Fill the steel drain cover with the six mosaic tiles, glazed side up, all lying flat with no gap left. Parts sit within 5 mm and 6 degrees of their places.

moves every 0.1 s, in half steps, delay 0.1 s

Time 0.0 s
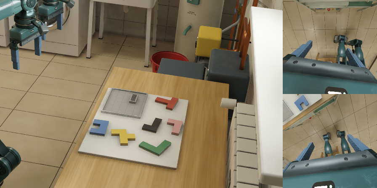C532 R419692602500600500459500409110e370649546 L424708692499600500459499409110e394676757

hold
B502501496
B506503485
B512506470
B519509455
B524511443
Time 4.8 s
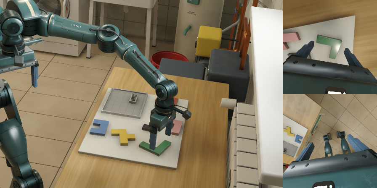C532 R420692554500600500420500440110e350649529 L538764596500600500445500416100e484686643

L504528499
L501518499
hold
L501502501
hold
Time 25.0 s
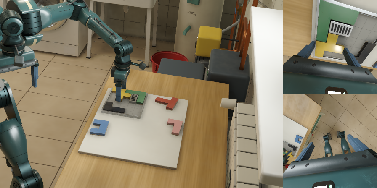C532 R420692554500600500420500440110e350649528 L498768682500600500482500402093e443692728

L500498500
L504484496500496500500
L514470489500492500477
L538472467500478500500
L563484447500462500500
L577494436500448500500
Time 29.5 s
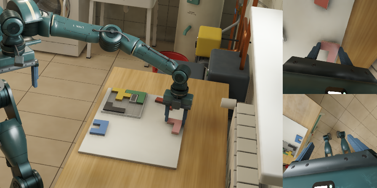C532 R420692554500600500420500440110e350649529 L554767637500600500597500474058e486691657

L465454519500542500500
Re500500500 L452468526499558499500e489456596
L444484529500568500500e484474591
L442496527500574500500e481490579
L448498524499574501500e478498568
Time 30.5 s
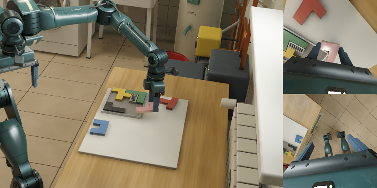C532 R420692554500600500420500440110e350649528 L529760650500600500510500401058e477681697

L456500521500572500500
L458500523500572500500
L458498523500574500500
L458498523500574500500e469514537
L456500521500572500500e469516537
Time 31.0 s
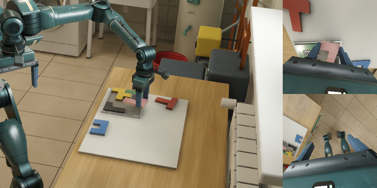C532 R420692554500600500420500440110e350649528 L518759655500600500446500416058e469684708

L456500521500572500500e469516534
L453500524501574501500
L451500524501574501500
L449500526501572499500
L445500527500572500500
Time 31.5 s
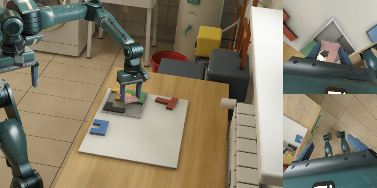C532 R420692554500600500420500440110e350648529 L507760661500600500408500462058e462686716

L442502530500570500500e451508538
L445506527500560500500e452510534
L451512524500548500500e459504527
L466516517501530501500e476500516
L486518509501514501500
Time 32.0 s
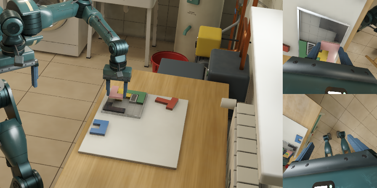C532 R420692554500600500420500440110e350649529 L492762668500600500401500516058e449688726

L496516501
L500510500
hold
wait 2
L500502500
L500504500501500499500
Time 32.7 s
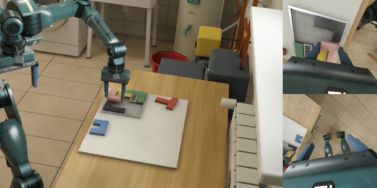C532 R420692554500600500420500440110e350649529 L492764668500600500402500517058e449688726

L500508503
L500512500
L500514500
L500514500
L500512503
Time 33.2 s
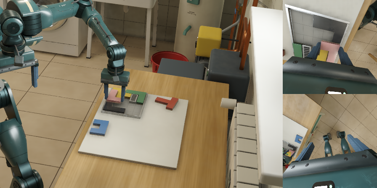C532 R420692554500600500420500440110e350649529 L492767668500600501402500518058e450687725

L499506504
L497502503
L499502501
L500502500
hold
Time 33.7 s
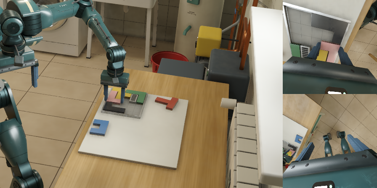C532 R420692554500600500420500440110e350649529 L491769669500600501402500518058e450687725

hold
L500500500500500500510
L500500500500500500505
hold
hold
L500492497
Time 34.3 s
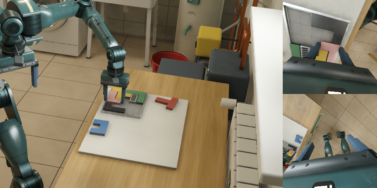C532 R420692554500600500420500440110e350649529 L491769669500600501402500518063e450687725

L499476490
L493470465500500500477
L487478425500498500500e542500471
L482488393e572498444
L481494377500496500500
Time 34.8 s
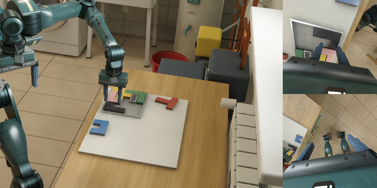C532 R420692554500600500420500440110e350649529 L489763655500600501401500517040e458687719

L478498377499496501500
L480500381499496501500
L481500394499496501500
L484500414
L488500441
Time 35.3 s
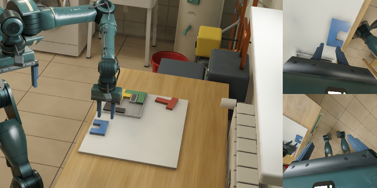C532 R420692554500600500420500440110e350649529 L484763626500600501401499513040e478681695

L494500466
L497500483
hold
L500500497
hold
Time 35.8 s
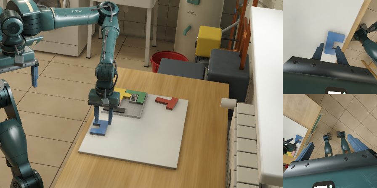C532 R420692554500600500420500440110e350649529 L484763621500600500401500513040e480681690

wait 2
L501514501500498500500
L501528501
L501532501
L500524500
L500514500
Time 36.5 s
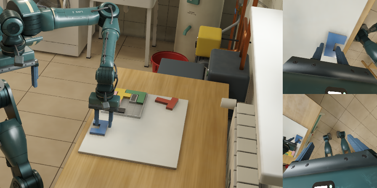C532 R420692554500600500420500440110e350649529 L484768621499600500401499513040e481682688

L500508500
hold
hold
L500500500500500500479
hold
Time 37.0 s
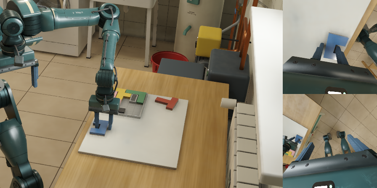C532 R420692554500600500420500440110e350649529 L484770621500600500401500512039e481682688

hold
hold
hold
hold
L500480500
L503460506
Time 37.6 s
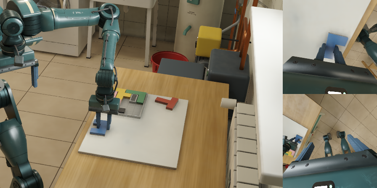C532 R420692554500600500420500440110e350649529 L484770621500600500401499512028e481682688

L527450530
L553454558500502500500
L574470579500504500500
L584488589501504499500
L588500593501504499500
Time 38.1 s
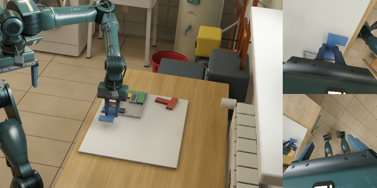C532 R420692554500600500420500440110e350649529 L496759634500600500401500514028e473683703

L587502591500504500500
L577504582500504500500
L564508566
L538516541501502499500
L517520520
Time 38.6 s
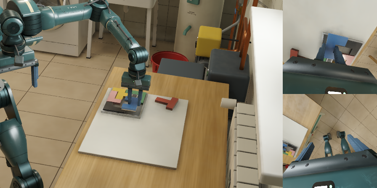C532 R420692554500600500420500440110e350649529 L515761655499600500401500517028e469683709

L506518506
hold
L500502497
hold
L499500499
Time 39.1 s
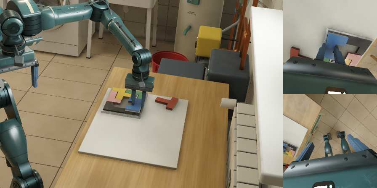C532 R420692554500600500420500440110e350649529 L516764656500600500402500517028e469683708

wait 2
L500502500
L500504500
L500508500
L500510500
L500514500
